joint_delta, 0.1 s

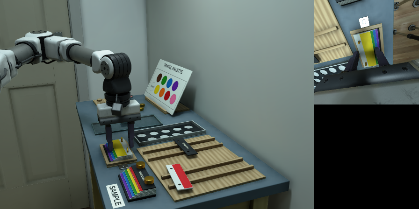R joints -74 95 92 136 87 85 26, 570 35 31, 0 -1 -100, -100 -5 0, 47. Torso joints 572. Base. Camera 460 -749 407, 26 91 -31, 96 -28 -2

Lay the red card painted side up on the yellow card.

R500504490501490504499500
